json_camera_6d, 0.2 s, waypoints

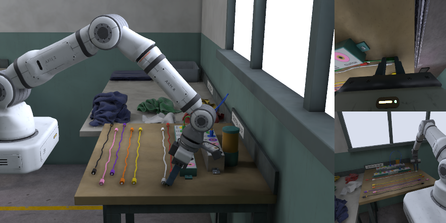R 12 209 1260, -41 85 33, -21 26 -94, 23. Camera 1420, 0 -96 -27
{"arm": {"position": [0.012, 0.209, 1.260], "rotation": [0.885, 0.460, -0.072, -0.211, 0.259, -0.943], "gripper": 0.023}}

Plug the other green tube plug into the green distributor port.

{"arm": {"position": [0.023, 0.203, 1.263], "rotation": [0.890, 0.454, -0.049, -0.185, 0.261, -0.948], "gripper": 0.020}}
